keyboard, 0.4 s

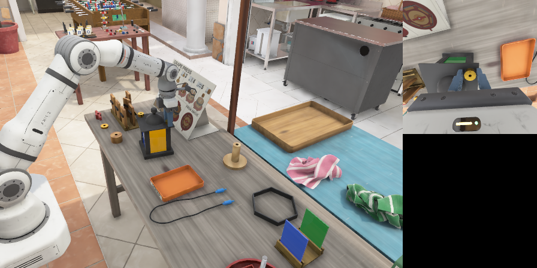R -115 639 1071, 1 100 -1, 42 -1 -91, 32. Camera 810, 2 55 84, 100 -4 0

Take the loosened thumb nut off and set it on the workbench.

> f1 s1 e44
